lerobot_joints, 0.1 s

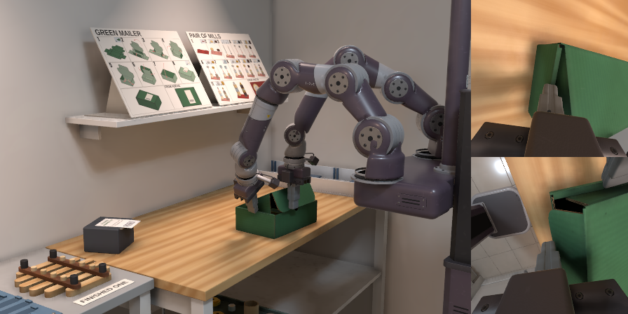R joints -33 50 -1 104 0 27 -56, 411 41 98, 0 0 -100, 100 -1 0, 0. L joints 6 35 39 81 66 33 -62, 507 127 89, 22 -47 -85, -1 -88 48, 0. Torso joints 792. Base. Camera -600 1533 574, 63 -75 -18, -77 -64 0
{"right_j1.pos": -33.1, "right_j2.pos": 50.0, "right_j3.pos": -1.1, "right_j4.pos": 103.6, "right_j5.pos": 0.1, "right_j6.pos": 27.3, "right_j7.pos": -56.3, "right_grip.pos": 0, "left_j1.pos": 6.1, "left_j2.pos": 34.7, "left_j3.pos": 38.7, "left_j4.pos": 80.7, "left_j5.pos": 65.5, "left_j6.pos": 32.7, "left_j7.pos": -62.2, "left_grip.pos": 0, "t1.pos": 791.9, "forward.pos": 0.0, "left.pos": 0.0, "turn_left.pos": 0.0}

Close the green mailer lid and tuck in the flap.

{"right_j1.pos": -32.1, "right_j2.pos": 50.0, "right_j3.pos": -2.3, "right_j4.pos": 101.2, "right_j5.pos": -1.3, "right_j6.pos": 29.6, "right_j7.pos": -56.1, "right_grip.pos": 0, "left_j1.pos": 5.6, "left_j2.pos": 35.9, "left_j3.pos": 39.3, "left_j4.pos": 79.9, "left_j5.pos": 66.0, "left_j6.pos": 31.4, "left_j7.pos": -62.7, "left_grip.pos": 0, "t1.pos": 790.9, "forward.pos": 0.1, "left.pos": 0.0, "turn_left.pos": 0.0}
